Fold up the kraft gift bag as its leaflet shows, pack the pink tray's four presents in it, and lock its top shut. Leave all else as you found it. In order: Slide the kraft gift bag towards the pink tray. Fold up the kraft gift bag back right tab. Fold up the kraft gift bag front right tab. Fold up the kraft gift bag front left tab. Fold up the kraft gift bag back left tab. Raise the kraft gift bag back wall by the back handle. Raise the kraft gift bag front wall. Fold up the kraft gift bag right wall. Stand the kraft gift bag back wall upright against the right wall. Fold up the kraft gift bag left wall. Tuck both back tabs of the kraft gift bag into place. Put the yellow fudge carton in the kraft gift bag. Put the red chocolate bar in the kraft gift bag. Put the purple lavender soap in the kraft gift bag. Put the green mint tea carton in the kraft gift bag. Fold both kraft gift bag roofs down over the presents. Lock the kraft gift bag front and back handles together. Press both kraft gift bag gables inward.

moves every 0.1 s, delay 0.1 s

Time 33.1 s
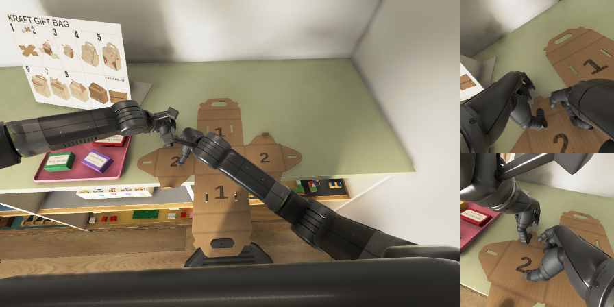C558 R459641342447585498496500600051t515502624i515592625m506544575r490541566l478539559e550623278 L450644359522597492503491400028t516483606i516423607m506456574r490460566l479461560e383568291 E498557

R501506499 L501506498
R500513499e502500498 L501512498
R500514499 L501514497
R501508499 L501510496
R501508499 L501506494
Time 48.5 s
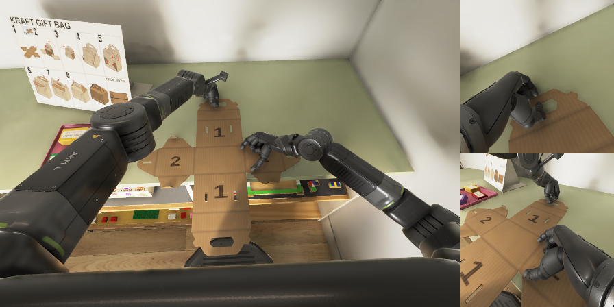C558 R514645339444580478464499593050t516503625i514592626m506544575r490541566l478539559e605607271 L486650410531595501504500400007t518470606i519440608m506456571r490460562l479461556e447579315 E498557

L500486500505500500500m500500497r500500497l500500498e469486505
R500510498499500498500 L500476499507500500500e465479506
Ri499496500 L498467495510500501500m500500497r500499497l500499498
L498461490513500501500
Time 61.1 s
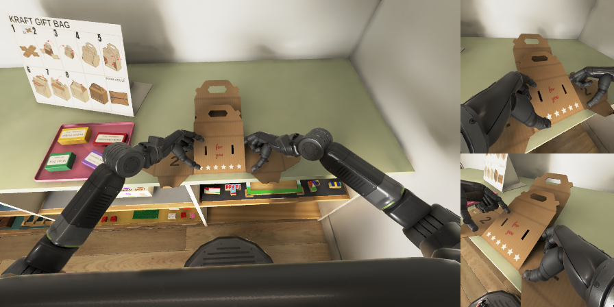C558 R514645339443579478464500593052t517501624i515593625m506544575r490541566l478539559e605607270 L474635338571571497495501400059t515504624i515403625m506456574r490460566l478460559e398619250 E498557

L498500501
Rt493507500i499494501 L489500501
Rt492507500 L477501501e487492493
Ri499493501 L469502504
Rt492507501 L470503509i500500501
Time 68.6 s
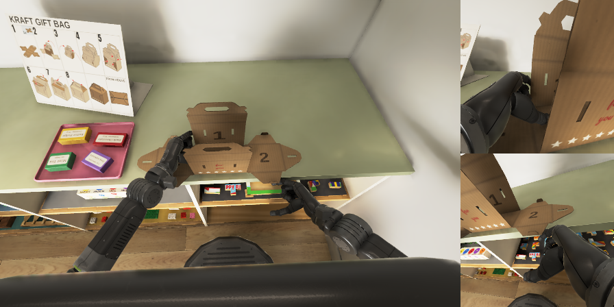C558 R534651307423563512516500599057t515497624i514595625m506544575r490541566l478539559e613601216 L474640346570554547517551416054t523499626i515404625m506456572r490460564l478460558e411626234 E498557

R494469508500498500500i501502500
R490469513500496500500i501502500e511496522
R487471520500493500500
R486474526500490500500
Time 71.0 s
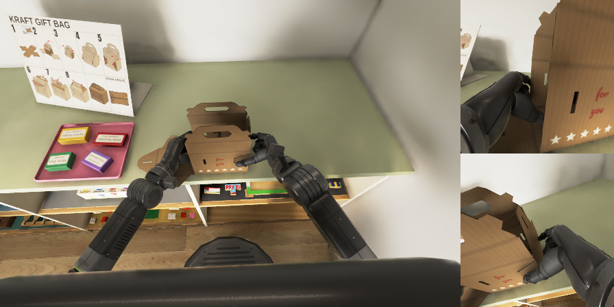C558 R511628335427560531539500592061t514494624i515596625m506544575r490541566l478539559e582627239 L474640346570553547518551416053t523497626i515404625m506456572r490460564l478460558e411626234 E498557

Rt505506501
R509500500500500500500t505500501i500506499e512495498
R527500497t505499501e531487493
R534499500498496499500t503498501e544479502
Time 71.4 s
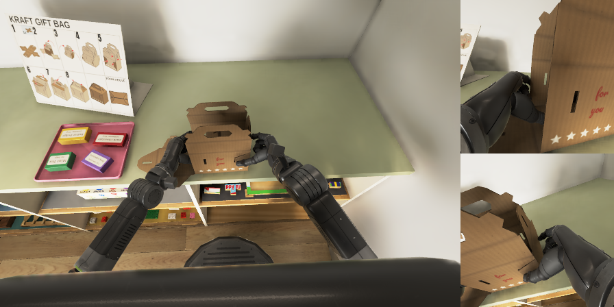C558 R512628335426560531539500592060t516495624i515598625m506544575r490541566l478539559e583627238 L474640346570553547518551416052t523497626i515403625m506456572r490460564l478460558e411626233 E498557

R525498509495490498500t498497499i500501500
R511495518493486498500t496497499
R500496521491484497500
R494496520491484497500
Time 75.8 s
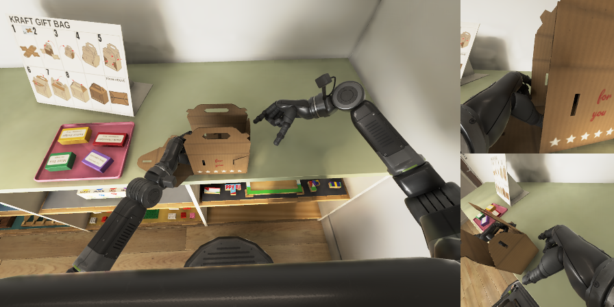C558 R526619346435561454456519588066t515491624i515601625m506544575r490541566l478539559e605601280 L474640346571554545517549415056t523500625i515403626m506456574r490460566l479460559e410626234 E498557

Lt474510495
Rm500499501 Lt475510495
Rt500499500i502503499m500502515r500497507l501499502 Lt475511495
Rt500498499i504504499m498517537r499505532l502496516
Rt500497499i505505499m498549547r496533553l499514542 Lt475511494
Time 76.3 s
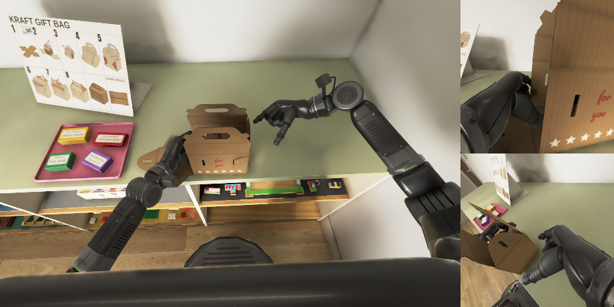C558 R526619346435561454456519588069t515490624i517601625m506546592r489537577l479537564e605601280 L474640346571554545517549415056t522501625i515403626m506456574r490460566l479460559e410626234 E498557

Rm498558534r498558547l493548545 Lt474511494
Rm499545513r500555524l492563526
Rm500522501r498536504l493549503 Lt475510494
Rr500518498l499521495 L499515501t476511494
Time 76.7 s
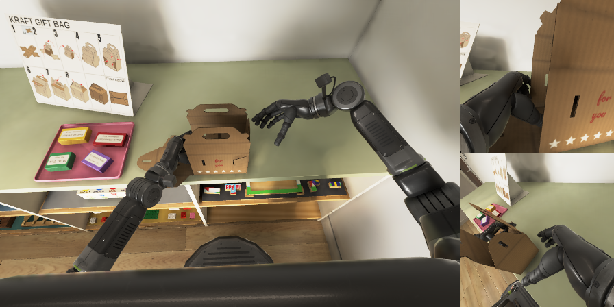C558 R526619346435561454456519588096t515488623i521606624m503604626r488598623l472595607e605601280 L474640346571554546517549415057t521501625i515403626m506456574r490460566l479460559e410626234 E498557

Rt500505501i500499500m501500499r499504498l501500500
R499493500504494498500t500511501i500494501m501492499r500494499l501490504 Lt477511494
R499485498509486496500t500516501i500489501m500488500r500489499
R499478497513480494500t500514500i500486500m500487500r500489500l500491502 Lt478512494
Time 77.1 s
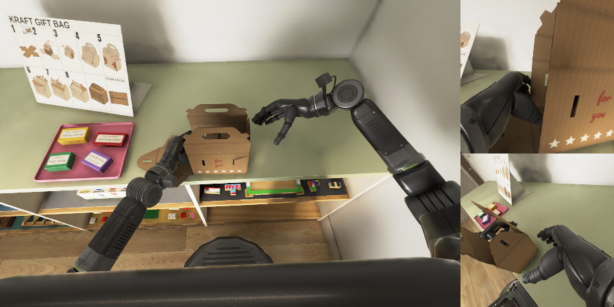C558 R526616346440565453449515585085t515498624i521599625m504599625r488597622l472591609e605600282 L474640346571554546517549415056t522501624i515403626m506456574r490460566l479460559e410626234 E498557

R499477497514479494500t500512500i500488500m500487500r500488500l500490501 Lt479512494
R498477497514479494500t500513500i500488500m500488500r500488500l500495500 Lt480512495
R498477496514479494500t500507500i500487500m500488500r500488500l500496500 Lt480512495
R498477495514479494500t500505500i500495500m500494500r500495500l500497500 Lt481511495
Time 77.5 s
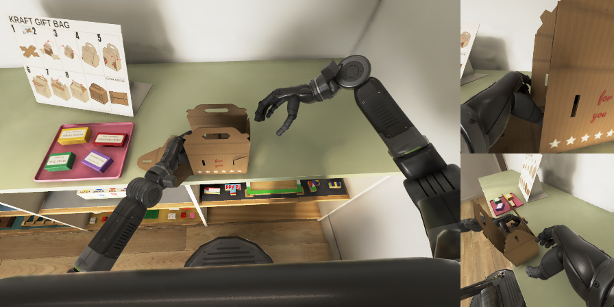C558 R527607343461579452427505568054t515513624i521583625m504583625r488583622l472582609e603594289 L474640346571554546517549415056t523501624i515403626m506456574r490460566l479460559e411626234 E498557

R499478496514479494500t500503500i500495500m500495500r500495500 Lt482513495
R498479495513479494500t500501500i500499500m500499500 Lt483512495
R497479495513479494500t500499500i501500500r500499500l500501500 Lt484514495
R495480495514479494500t499500500i500499500r500499500l500499500 Lt485514495
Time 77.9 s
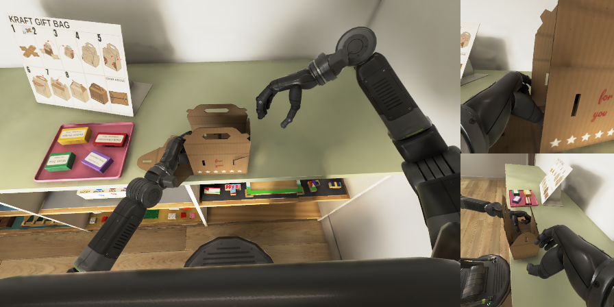C558 R527599341482590460410501544049t515515624i521579625m504579625r488578622l472580609e601589296 L474640346570554546517550415056t524501624i515403626m506456574r490460566l479460559e410626233 E498557

R493482494514479494500t500505500i500497500m500498500 Lt486513496
R490485493514479494500t500502500i500498500l500499500 Lt487513496
R486487493514479494500t500504500i500498500 Lt487514496
R481491493514479494500t500499500 Lt487513496
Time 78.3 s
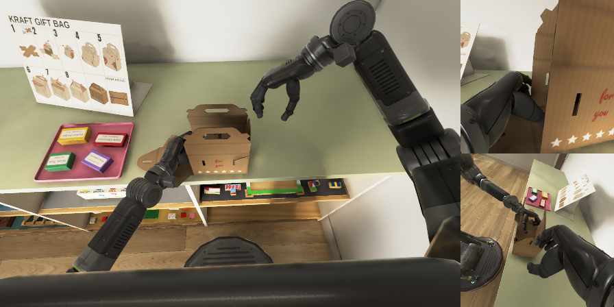C558 R524593339500597477401503516045t515518624i521577625m504577625r488578622l472579609e596584303 L473640346570554546517550415056t526501624i515403626m506456574r490460566l479460559e410626234 E498557

R476495492513480494500
R472499491513480494500 Lt486514496
R470500491513480494500i500501500 Lt486514496
R478501494510485496500 Lt486513496
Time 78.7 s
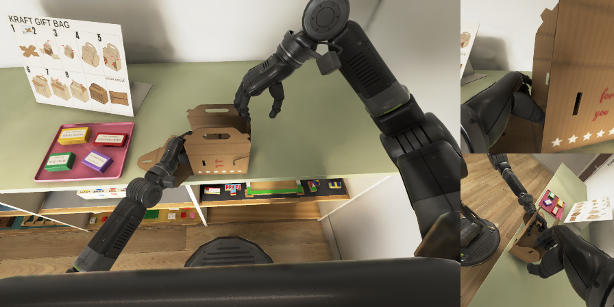C558 R514592336512599497401512489045t515517624i521576625m504577625r488578622l472579609e588581309 L473641346570554546517550415056t526501624i515403626m506456574r490460566l479460559e410626233 E498557

R490501498505493498500 Lt486514496
Lt486513496
Rl500505500 Lt485513496
Rl500506499
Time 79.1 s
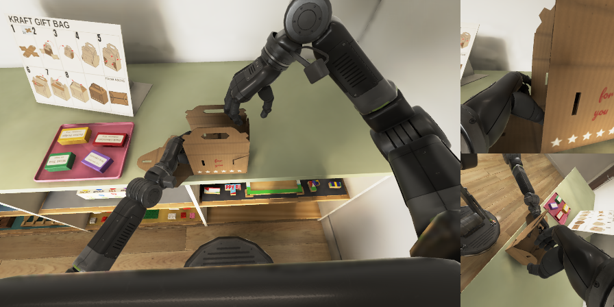C558 R512592335514599503403515483045t515517624i521577625m504577625r488577622l473574610e585580311 L473640346570554546517550415056t526501624i515403626m506456574r490460566l479460559e410626234 E498557

R498505500t500504500i500496500m500496500r500496500l499499500 Lt485514496
R498518499t500505500i500495500m500495500r500495500l499498500 Lt485513496
R498531498499501500500t500505500i500495500m500495500r500495500l499496500 Lt485514496
R499539499499502500500t500504500i500495500m500495500r499495500l501496500 Lt485513496
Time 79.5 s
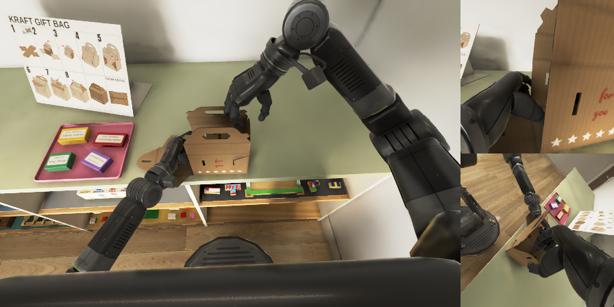C558 R511597335513599504402514483037t515521624i521573625m504573625r489573622l470571610e586584309 L474641346570554546517550415056t526501624i515403626m506456574r490460566l479460559e410626234 E498557

R501541499498503499500t500504500i500495500m500495500r499495500l503495500
R502541498498503499500t500504500i500495500m500495500r499495500l504495500 Lt485514496
R501538498t500504500i500495500m500495500r500495500l504495500
R500529499t500504500i500495500m500495500r500495500l503495500 Lt485513496
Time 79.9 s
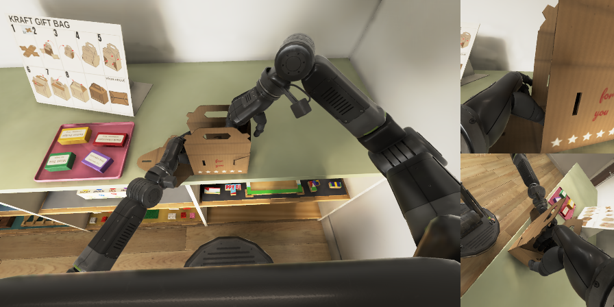C558 R511611334514599503402514486028t515525624i521567625m504567625r488568622l470564609e588589305 L474640346570554546517550415056t526501624i515403626m506456574r490460566l479460559e411626233 E498557

R501520500t500505500i500495500m500495500r500495500l503495500 Lt485514496
R502514501t500505500i500495500m500495500r499495500l503495500 Lt486513496
Rt500505500i500495500m500495500r499495500l502494500 Lt486513496
Rt500505500i500495500m500495500r500495500l502494500
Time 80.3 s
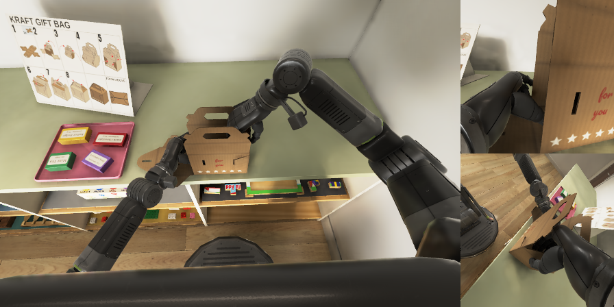C558 R511615334512599505402512485016t515530624i521561625m504561625r488563622l471558609e589593303 L474641346570554546517550415056t526500624i515403626m506456574r490460566l479460559e411626234 E498557

Rt499505500i500495500m500495500r500494500 Lt486514496
R502508502497502497500t499505500i500495500m500495500 Lt486512496
Rt499500500i500495500m500495500r500493499 Lt485514496
Ri500494500m500495500r500493499
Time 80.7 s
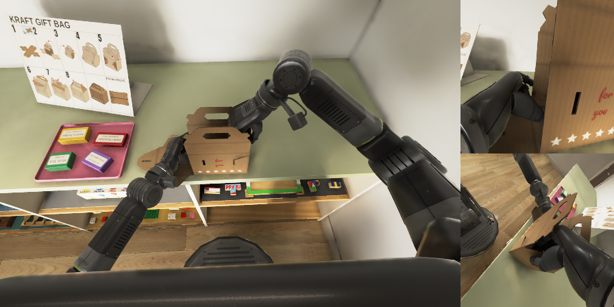C558 R511615334512599505402512485006t515534625i521554626m504554625r488558622l472553609e589593302 L474641346570554546517550415055t526500624i515403626m506456574r490460566l479460559e410626234 E498557

Rt501510497i500497498m500499499r500491499l500499500
Rt502521493i499492496m500498498
R500506502t504530487i499487493m500494496r500494500l501497500 Lt486513496
R499508502t503529488i499487494 Lt485514496
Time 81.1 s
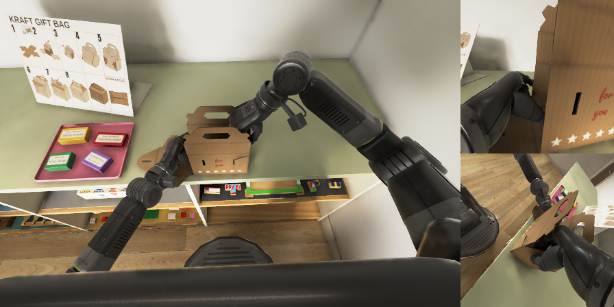C558 R511616334513599504402513486000t515538624i521551624m504550623r488551622l472552610e589593302 L473640346570554546517550415056t526501624i515403626m506456574r490460566l479460559e410626234 E498557

R499512502 Lt486512496
R499514502 Lt486514496
R499516502t503528487 Lt486512496
hold
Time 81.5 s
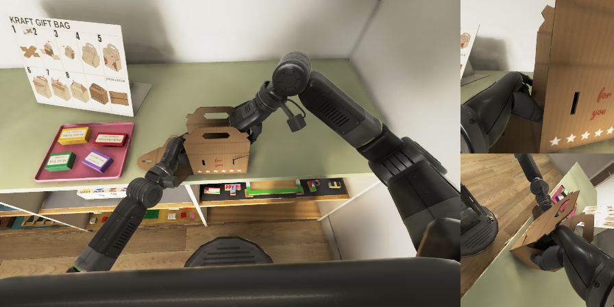C558 R511616334512599506402513486000t516538624i521550624m504549623r488550623l472550609e589593303 L473640347570554546517550415055t525500624i515403626m506456574r490460566l479460559e410626235 E498557

R499516502 Lt486514496
hold
hold
R499514502 L497504503496501502500
R499511502 L493496503492502502500
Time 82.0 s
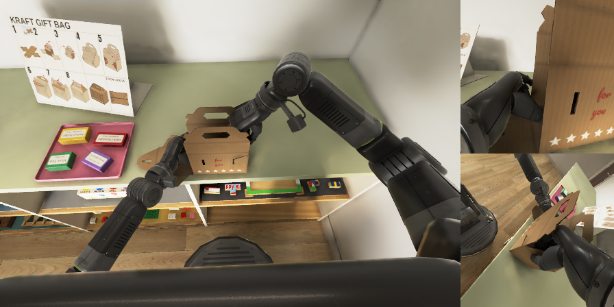C557 R511616335512599506402512486000t516538624i521550624m504549623r488550623l472550609e589593303 L473640347570555545516549414056t524501624i515403626m506456574r490460566l479460559e410626235 E498557

L479491504492502501500
L465490502494501501500
L456488498495500500500t496504498
L459489489494500500500t502496503
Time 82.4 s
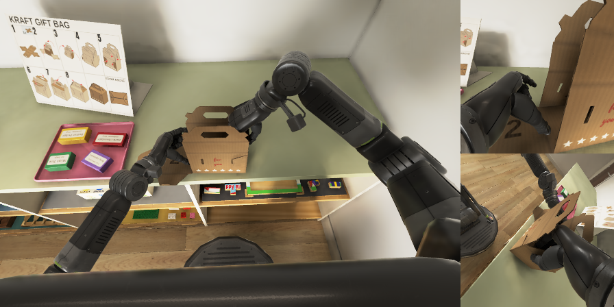C558 R511616334512599505402512486000t516539624i521551624m504549623r488549622l472550609e589593302 L462636346570560538515540410069t511514620i515403626m506456574r490460566l479460559e400620235 E498557

L470494472491499499500t504491504
L484500455489499497500t507492504
L492503445487499496500t502494502
L493504444487499497500t499497501
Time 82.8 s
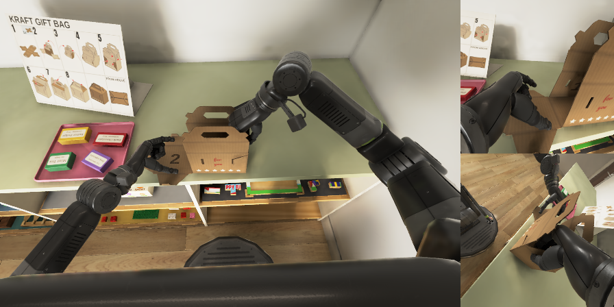C558 R511616334512599505402512486000t516539624i521551624m504549623r488549622l472550609e589593302 L453635329572563530517527405061t517506624i515403626m506456574r490460566l479460559e391612221 E498557

L493504444487499497500t499498500
L494504444487499496500
L494505444487499496500t500499500
L494510447488499497500
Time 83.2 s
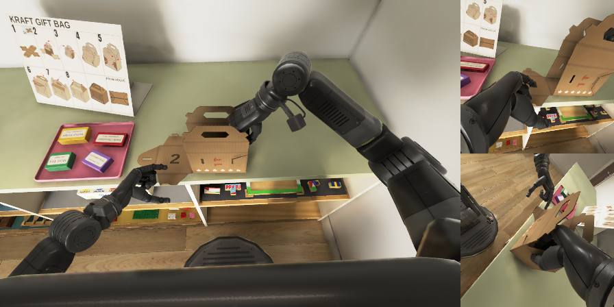C558 R511616334512599505402512486000t516539624i521551624m504549623r488549622l472550609e589593302 L450636306574564521520509402059t515503624i515403626m506456574r490460566l479460559e387599202 E498557

L495526462491500498500
L497542481495500498500
L498549498
L498544506499500500500
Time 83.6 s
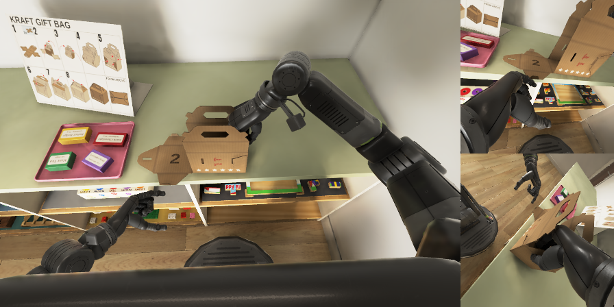C558 R511616335512599505402512486000t516539624i521551624m504549623r488549622l472550609e589593302 L449650295576563516520500402058t515503624i515403626m506456574r490460566l479460559e384593200 E498557

L498527507
L499511504
hold
hold
